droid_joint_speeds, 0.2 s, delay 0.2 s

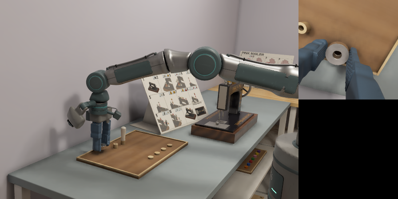R joints 4 73 37 0 70 17, 798 -54 33, 0 0 -100, 36 93 0, 38. Torso joints 167. Base. Camera 510 1190 521, 8 -97 -23, -99 -10 5

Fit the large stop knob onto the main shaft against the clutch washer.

[0.20, -0.38, 0.34, 0.50, 0.43, 0.29, 0.63, 0.000, 0.000, 0.000, 0.00]
